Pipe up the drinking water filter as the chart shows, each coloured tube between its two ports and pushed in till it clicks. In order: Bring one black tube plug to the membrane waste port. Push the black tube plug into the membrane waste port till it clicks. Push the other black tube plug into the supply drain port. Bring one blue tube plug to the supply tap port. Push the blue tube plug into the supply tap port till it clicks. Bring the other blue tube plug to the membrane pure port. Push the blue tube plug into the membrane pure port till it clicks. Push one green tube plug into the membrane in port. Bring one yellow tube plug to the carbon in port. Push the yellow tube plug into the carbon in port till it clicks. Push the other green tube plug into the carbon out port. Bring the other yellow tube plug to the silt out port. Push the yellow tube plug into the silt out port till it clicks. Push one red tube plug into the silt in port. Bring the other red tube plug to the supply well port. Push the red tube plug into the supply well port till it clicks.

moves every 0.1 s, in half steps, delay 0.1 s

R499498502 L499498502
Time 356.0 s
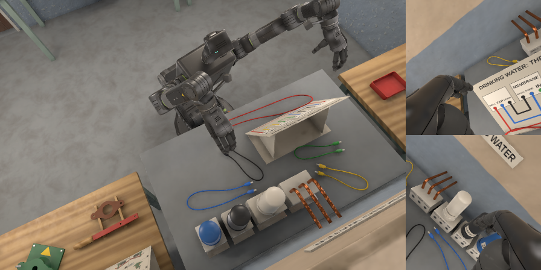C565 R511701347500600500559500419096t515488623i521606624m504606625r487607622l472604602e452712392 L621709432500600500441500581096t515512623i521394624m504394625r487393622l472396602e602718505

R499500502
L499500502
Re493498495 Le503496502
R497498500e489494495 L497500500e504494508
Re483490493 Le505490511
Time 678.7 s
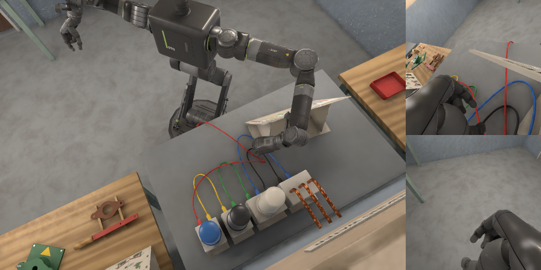C565 R343715474515582445405527515016t515525624i515569626m507544574r490540566l478539560e359717558 L556769358500600505600500492016t515475624i515432625m506456574r490460567l479461560e596704422

hold
L487494505499494498500
L475488512501486497500
L457484522502478495500
L445484529505472491500
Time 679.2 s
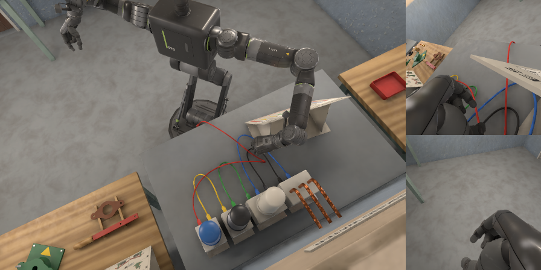C565 R343715473515582445405527515016t515525624i515569626m507544574r490540566l478539560e359717558 L554768360501600506600499496016t515475624i515432625m506456574r490460567l479461560e596703424

L437488536506470489500e512498530
L436494539506468489500
L438500538507470491500
L440506538509470490500
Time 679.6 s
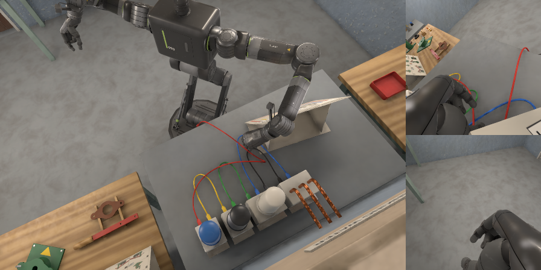C565 R343715474515582445405527515016t515525624i515569626m507544574r490540566l478539560e359717558 L543766366506599510599492515016t515475624i515432625m506456574r490460567l479461560e598703429

L442510537510472492500
L441514535510472492500
L445518533512474493500
L445522535512474493500
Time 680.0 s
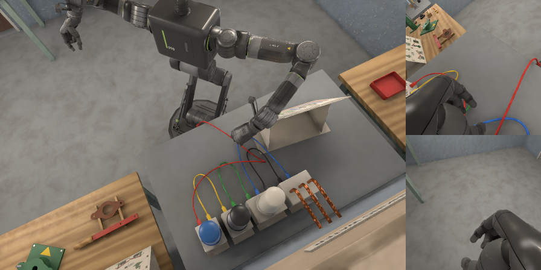C565 R343715474515582445405527515016t515525624i515569626m507544574r490540566l478539560e359717558 L532768374510598517593485533016t515475624i515432625m506456574r490460567l479461560e598702429

L447524535512474493500
L445528535512474493500
L446530537513474495500
L449534540513474495500
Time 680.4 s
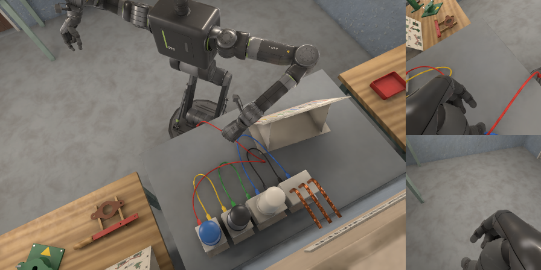C565 R343715474515582445405527515016t515525624i515569626m507544574r490540566l478539560e359717558 L522772382511596527586477546016t515475624i515432625m506456574r490460567l479461560e597702425

L451536544512472497500
L454536547510474498500
L458536552509474501500
L464534554506476500500
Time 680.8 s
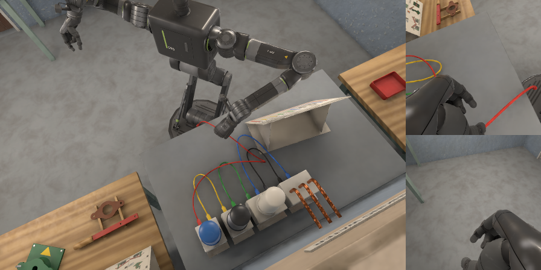C565 R343715474515582445405527515016t515525624i515569626m507544574r490540566l478539560e359717558 L512779391508593536576471559016t515475624i515432625m506456574r490460567l479461560e594704419

L473526546504482500500
L481516532503488501500
L492508516
hold
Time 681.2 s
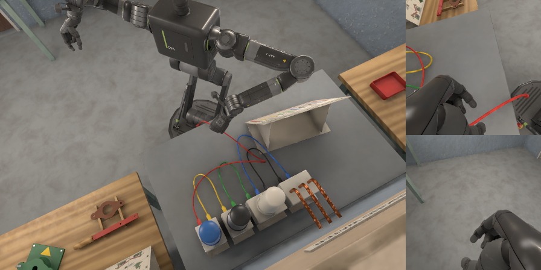C565 R343715474515582445405527515016t515525624i515569626m507544574r490540566l478539560e359717558 L507784400503592539568469567016t515475624i515432625m506456574r490460567l479461560e593706417

hold
hold
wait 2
L500502496
hold
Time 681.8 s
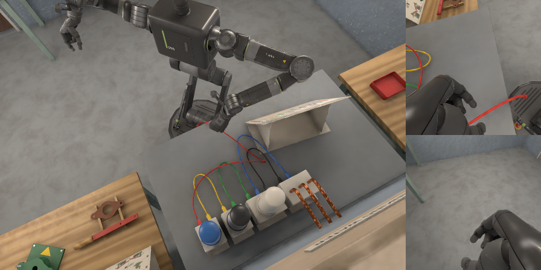C565 R343715474515582445405527515016t515525624i515569626m507544574r490540566l478539560e359717558 L506785401503592540567469567016t515475624i515432625m506456574r490460567l479461560e593706417

L501502497
hold
hold
L493518505
L487536510
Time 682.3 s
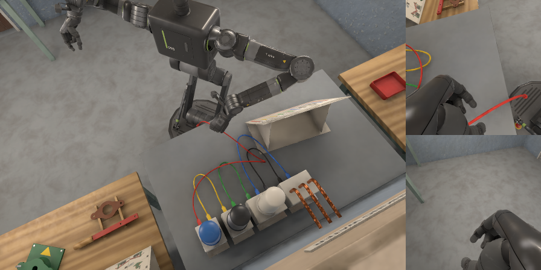C565 R343715474515582445405527515016t515525624i515569626m507544574r490540566l478539560e359717558 L507785401503592540567469567016t515475624i515432625m506456574r490460567l479461560e593706417

L483548511
L485550511
L490550506
L494548502
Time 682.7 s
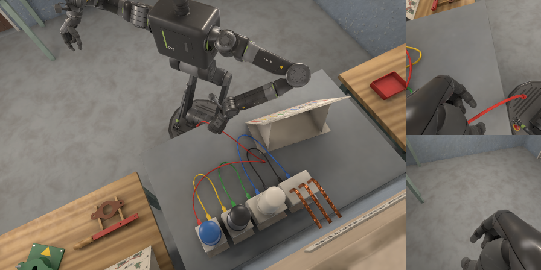C565 R343715474515582445405527515016t515525624i515569626m507544574r490540566l478539560e359717558 L504795403503592540567469567016t515475624i515432625m506456574r490460567l479461560e590709412

L500540500
L502528499
L499514498
hold
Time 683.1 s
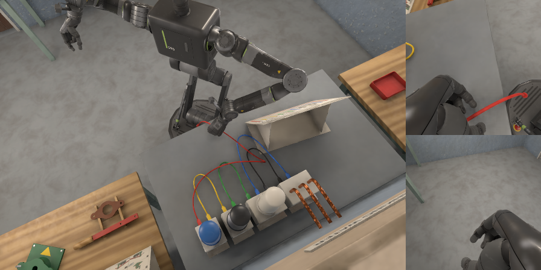C565 R343715474515582445405527515016t515525624i515569626m507544574r490540566l478539560e359717558 L503802404503592540567469567016t515475624i515432625m506456574r490460567l479461560e588713409

hold
hold
Lt500495500i500505500
hold
Li500505500
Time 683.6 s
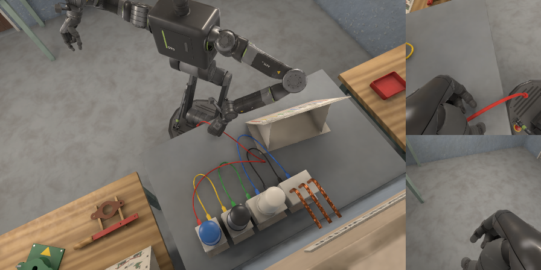C565 R343715474515582445405527515016t515525624i515569626m507544574r490540566l478539560e359717558 L503802404503592540567469567014t515474624i515433625m506456574r490460567l479461560e588713409

Lt500496500i501505500
Lt500496500i501505500
Li501505500
Lt500496500i500505500
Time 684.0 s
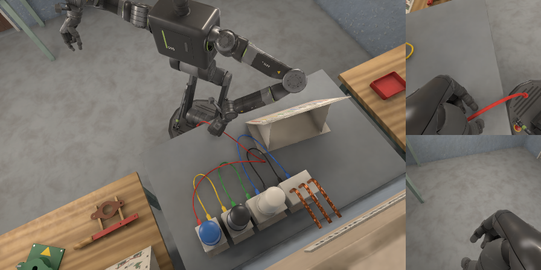C565 R343715474515582445405527515016t515525624i515569626m507544574r490540566l478539560e359717558 L503802404503592540567469567005t515468624i516439625m506456574r490460567l479461560e588713409

Lt500496500i500505500
Lt499496500i500505500
Lt500496500i501505500
Lt500496500i501505499
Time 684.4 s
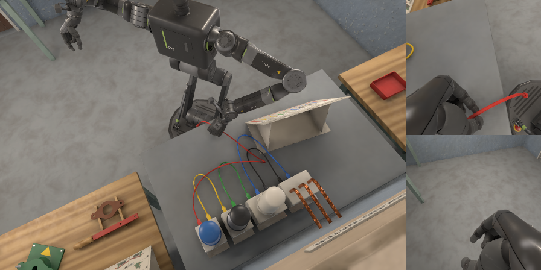C565 R343715474515582445405527515016t515525624i515569626m507544574r490540566l478539560e359717558 L503802404503592540567469567000t515464624i516445626m506456574r490460567l479461560e588713409

Lt500496500i501506499
Lt500495500
Lt500494500
Li500503499
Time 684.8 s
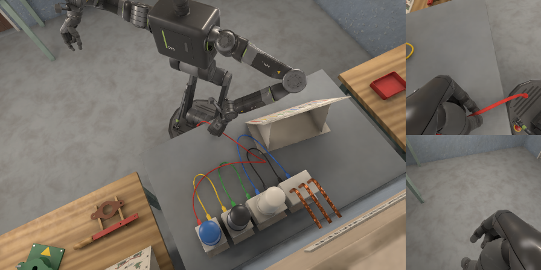C565 R343715474515582445405527515016t515525624i515569626m507544574r490540566l478539560e359717558 L503802404503592540567469567000t515462625i517447626m506456574r490460567l479461560e588713409

Lt502481492i503519492m500500498r500499498l500500499
Lt505466482i507535481m500500497r500500497l500500497
Lt507457472i510544470m500500497
Lt506457473m500500497r500500497l501500497
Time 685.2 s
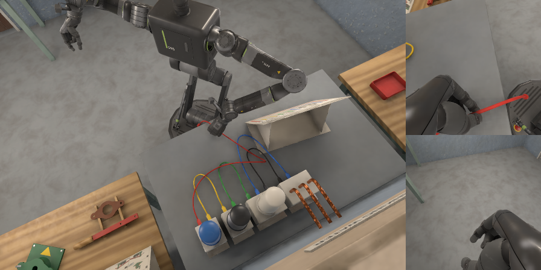C565 R343715474515582445405527515016t515525624i515569626m507544574r490540566l478539560e359717558 L503802404503592540567469567000t515459625i518448626m506456573r490460565l479461559e588713409

Lm500500497r500500497
Lt507458474m500500497r500500497l501500498
L500490496502496499500m500500497r500500497l500500498
L500478494506492500500i510542471m500500497r500500497l500500498
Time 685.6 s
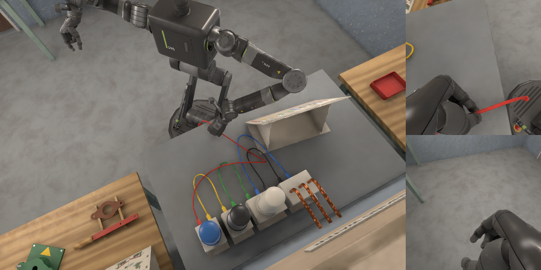C565 R343715474515582445405527515016t515525624i515569626m507544574r490540566l478539560e359717558 L503802404503592540567469567000t515458624i517449625m506456569r491460561l479461555e588713409

L501458491512488497500m500500497l500500498
L500440489516484498500m500500497r499499498l500499498
L500426485520480496500m500500497
L500418483520478496500m500499498r500499498l500499499
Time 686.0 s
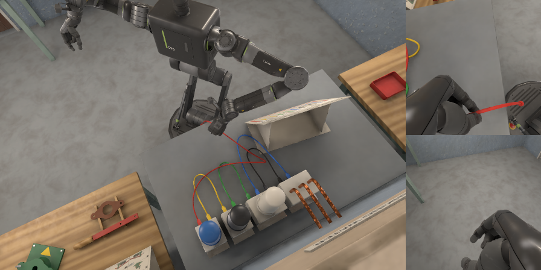C565 R343715474515582445405527515016t515525624i515569626m507544574r490540566l478539560e359717558 L503795403501589546562464570000t514458624i517449625m506456565r490460558l479460553e589710411

L499414481518482497500r500499499l500499499
L501412480516484498500r500499499
L499412477513488499500r500499499l500499499
L500414474510490498500r500499499
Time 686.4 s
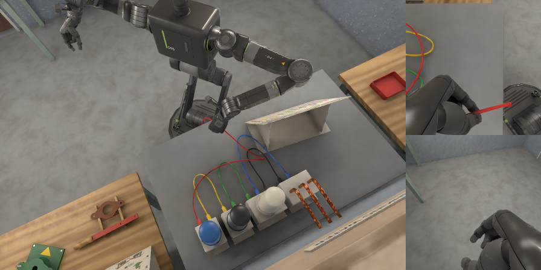C565 R343715474515582445405527515016t515525624i515569626m507544574r490540566l478539560e359717558 L503778400496583556552454572000t514458624i517449625m506455563r490459557l478459552e591707413

L498414468506492500500r500498499
L498416464502492499500
L497420456497492499500
L496426448496492500500
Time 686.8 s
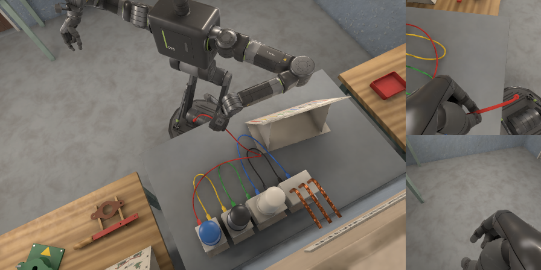C565 R343715474515582445405527515016t515525624i515569626m507544574r490540566l478539560e359717558 L503762395492581558547451574000t514458624i517449625m506455563r490457556l478458551e591705414

L494436438491490499500
L493446429489488500500
L492462421488482498500e482496471
Re502496506 L491478415488478498500e479494470
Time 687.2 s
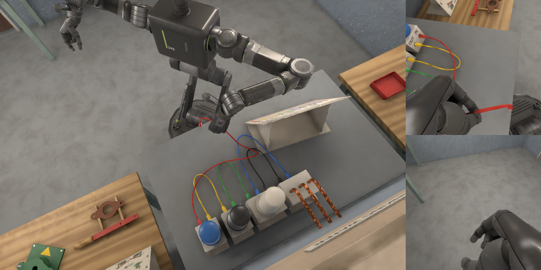C565 R343715474515582445405527515016t515525624i515569626m507544574r490540566l478539560e359717558 L502749384489584553541455579000t514458624i517449625m506455563r490457556l478458551e589705410

L490496413486476497500
L491512415485474495500
L491528426487476495500
L491542437488480492500
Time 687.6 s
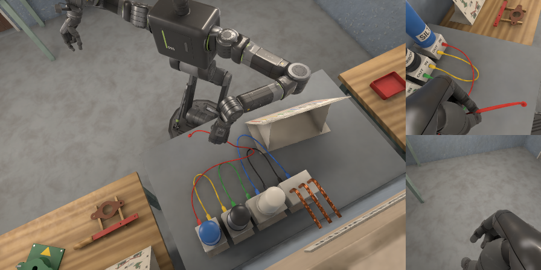C565 R343715474515582445405527515016t515525624i515569626m507544574r490540566l478539560e359717559 L500747367483588544528462588000t514458624i517449625m506455563r490457556l478458551e585705404

L493546451489486494500
L496540469491490495500
L498528484
hold
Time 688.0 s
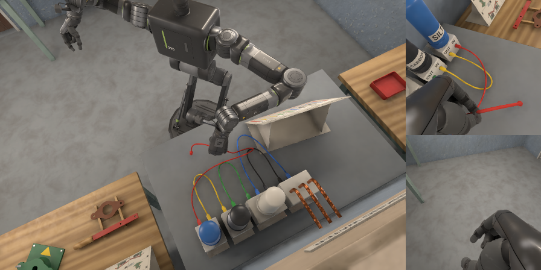C565 R343715473515582445405527515016t515525624i515569626m507544574r490540566l478539560e359717559 L499756357482592536516467593000t514458624i517449625m506455563r490457556l478458551e581706400

L499504498499498498500
hold
hold
hold
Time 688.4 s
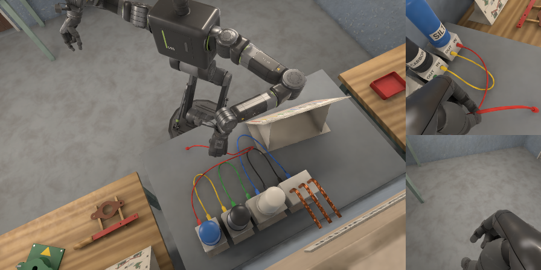C565 R343715474515582445405527515016t515525624i515569626m507544574r490540566l478539560e359717559 L499757356483592535515467593000t514458624i517449625m506455563r490457556l478458551e581707400

hold
hold
hold
hold
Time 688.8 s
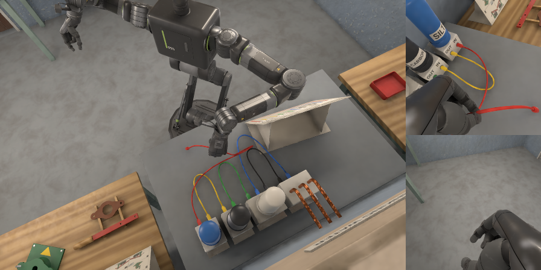C565 R343715474515582445405527515016t515525624i515569626m507544574r490540566l478539560e359717559 L499757356483592535515467593000t514458624i517449625m506455563r490457556l478458551e581707400

L498494486500498500500
L499490470500494500500
L497486451498490501500
L497486441498486501500
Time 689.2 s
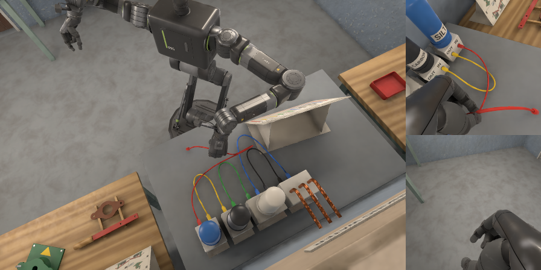C565 R343715474515582445405527515016t515525624i515569626m507544574r490540566l478539560e359717559 L498757354482592534513468594000t514458624i517449625m506455563r490457556l478458551e580707399

L501492433498482501500
L507504439498478501500
L519526473500482500500
L526548511500486500500
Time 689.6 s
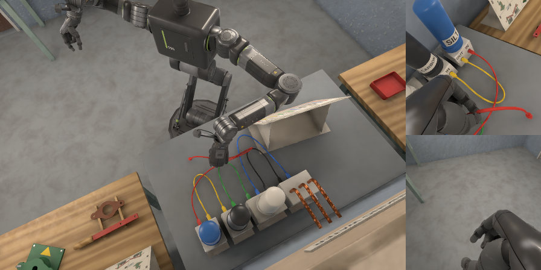C565 R343715473515582445405527515016t515525624i515569626m507544574r490540566l478539560e359717559 L498755342478592531503468595000t514458624i517449625m506455563r490457556l478458551e576707395

L529558540
L529560551501496497500
L528558553
L524560553504498498500
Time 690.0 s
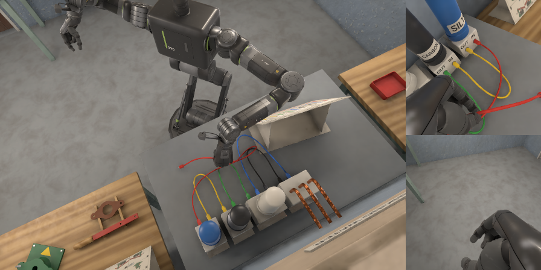C565 R343715474515582445405527515016t515525624i515569626m507544574r490540566l478539560e359717559 L504765347477592530497468595000t514458624i517449625m506455563r490457556l478458551e580709400

L521558552506500498500
L521560552506502498500
L520560550506502498500
L520562550
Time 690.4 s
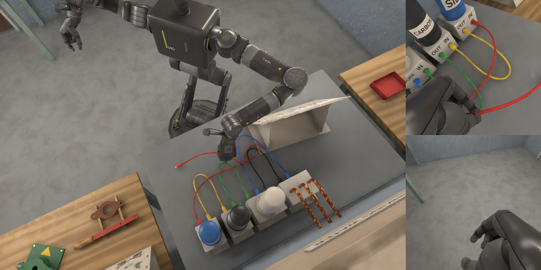C565 R343715474515582445405527515016t515525624i515569626m507544574r490540566l478539560e359717559 L508777358478592533496466594000t514458624i517449625m506455563r490457556l478458551e585709405

L518562549504500498500
L518562549
L516560543503498501500
L516556539
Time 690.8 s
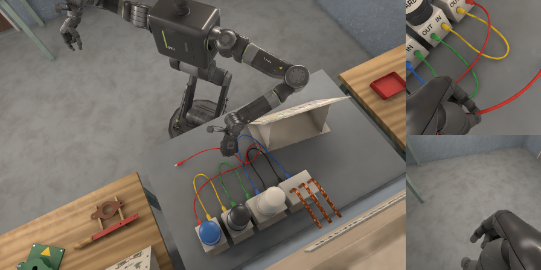C565 R343715474515582445405527515016t515525624i515569626m507544574r490540566l478539560e359717559 L512789368479591535496464593000t514458624i517449625m506455563r490457556l478458551e588710409

L513544531
L509532522t507459475i509541473r499500500
L505518511t505471484i506530483m500500502r499501502l500501501
Lt502496496i501504496m500500506r500502506l501501503
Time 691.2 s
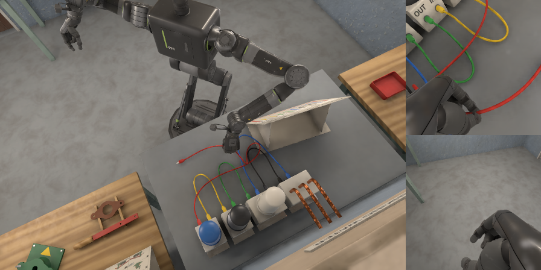C565 R343715474515582445405527515016t515525624i515569626m507544574r490540566l478539560e359717559 L515798374478591535495463593000t514458624i517449625m506455563r490457556l478458551e589710410

Lt501515500i498483501m500501510r500501506l501502507
Lt501517500i498481500m500501508r500501508l500501504
Lt501519502i498480501m500502504r500501506
Lt500508500m500500502r500501505l500500502
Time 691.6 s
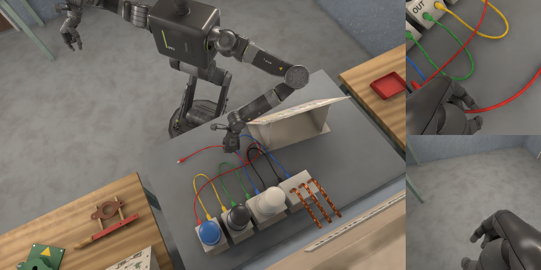C565 R343715474515582445405527515016t515525624i515569626m507544574r490540566l478539560e359717559 L515799375478591535495463593007t515468624i515437625m506456572r490459563l479460556e589710410

Lt500501500i500499500r500500504
L499498498i500503500
L499490498l500500501
L501478497
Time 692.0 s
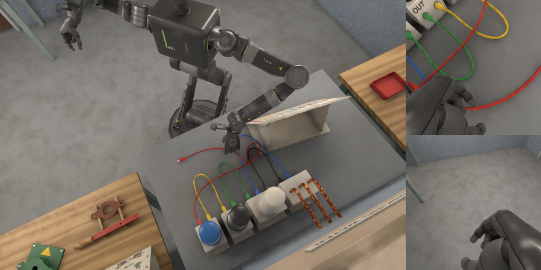C565 R343715474515582445405527515016t515525624i515569626m507544574r490540566l478539560e359717559 L515799375478591535495463593017t515475624i515429625m506456574r490460568l478460558e589710410

L501462497r500500499
L499452498i500501500l501501501
L491444495
L481442490502500499500r500500498
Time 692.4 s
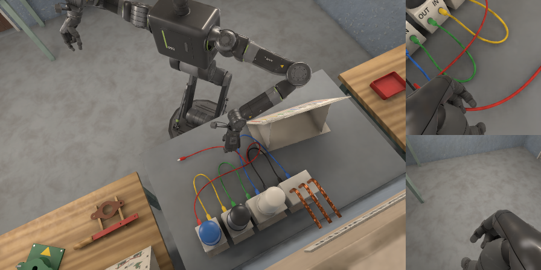C565 R343715474515582445405527515016t515525624i515569626m507544574r490540566l478539560e359717559 L515793375478591535495463593016t515475624i515431625m506456574r490460568l478461559e590708412

L472442483
L464448480
L460456482
L462462481
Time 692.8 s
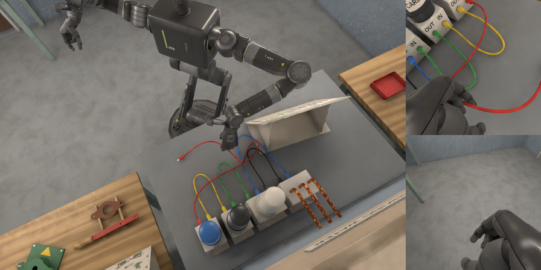C565 R343715474515582445405527515016t515525624i515569626m507544574r490540566l478539560e359717559 L511782373478591535495463593016t515475624i515431625m506456574r490460566l479461560e589708411

L467470483
L477478486e486496477
L486488493e490494487
hold
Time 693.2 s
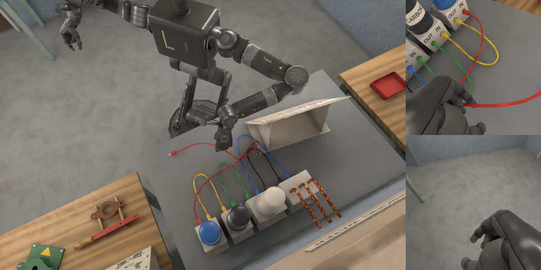C565 R343715474515582445405527515016t515525624i515569626m507544574r490540566l478539560e359717559 L504776370478591536495463593016t515475624i515431625m506456574r490460566l479461560e586709406

hold
hold
hold
hold
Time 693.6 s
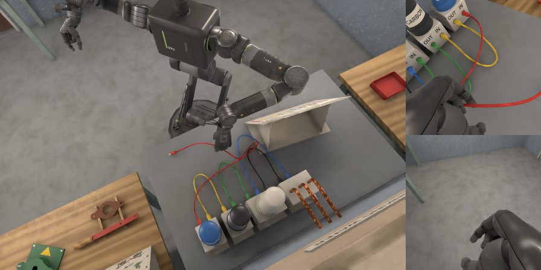C565 R343715474515582445405527515016t515525624i515569626m507544574r490540566l478539560e359717559 L504775370478591536495463593016t515475624i515431625m506456574r490460566l479461560e585708405

hold
hold
hold
hold
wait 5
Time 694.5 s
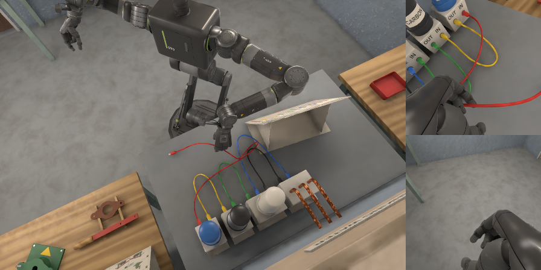C565 R343715474515582445405527515016t515525624i515569626m507544574r490540566l478539560e359717559 L504775370478591536495463593016t515475624i515431625m506456574r490460566l479461560e585708405

hold
hold
hold
hold
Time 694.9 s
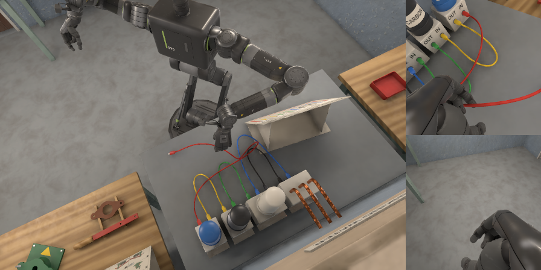C565 R343715474515582445405527515016t515525624i515569626m507544574r490540566l478539560e359717559 L504775370478591536495463593016t515475624i515431625m506456574r490460566l479461560e585708405

Lt500506500i500495500
Lt500511500i500489500
Lt500513500i500487500
hold
hold
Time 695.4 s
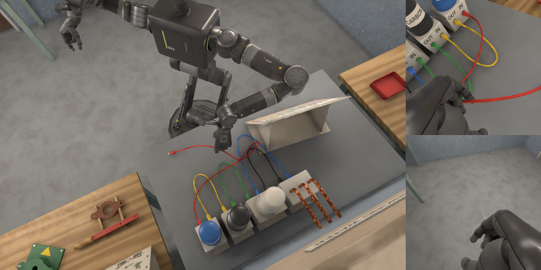C565 R343715474515582445405527515016t515525624i515569626m507544574r490540566l478539560e359717559 L504775370478591536495463593033t515486624i515419625m506456574r490460566l479461560e585708405

hold
hold
hold
L500502496
L501506491505498502500
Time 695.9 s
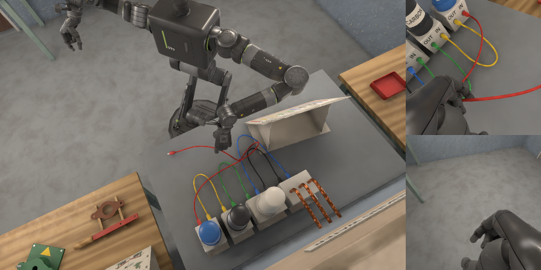C565 R343715474515582445405527515016t515525624i515569626m507544574r490540566l478539560e359717559 L504775370478591536495463593037t515489624i515417625m506456574r490460566l479461560e585708405

L500512485511498506500
L499518477518496508500
L500520468523496508500
L500512459525496509500
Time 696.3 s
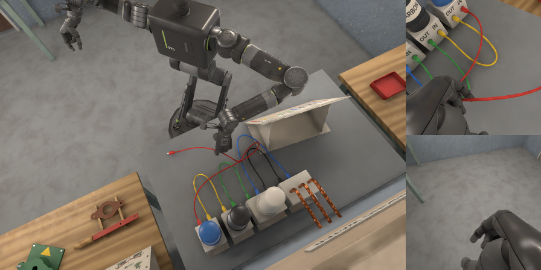C565 R343715474515582445405527515016t515525624i515569626m507544574r490540566l478539560e359717559 L504777368475588541495457590037t515489624i515417625m506456574r490460566l479461560e585709404

L500498452525496509500
L499480451521496509500
L496468454516496508500
L491458463512494508500
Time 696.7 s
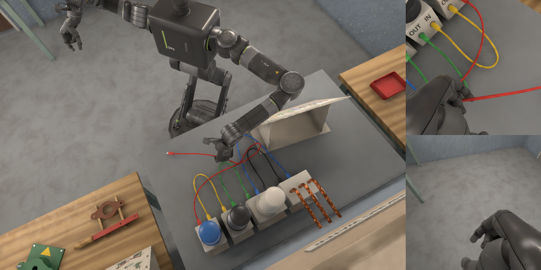C565 R343715474515582445405527515016t515525624i515569626m507544574r490540566l478539560e359717559 L503777360469578554496442581037t515489624i515417625m506456574r490460566l479461560e580710400

L489456472509494507500
L485456480507494506500
L486460486502496506500
L486468493502496504500
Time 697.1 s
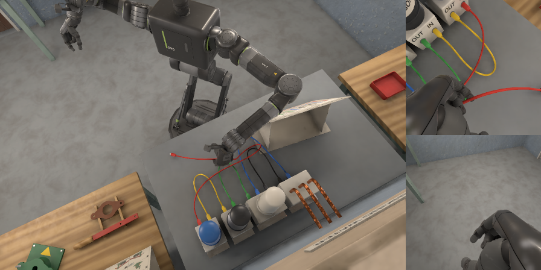C565 R343715474515582445405527515016t515525624i515569626m507544574r490540566l478539560e359717559 L501769354463573558496436577037t515489624i515417625m506456574r490460566l479461560e578710397

L490476496502498504500
L494486496501498502500
hold
hold
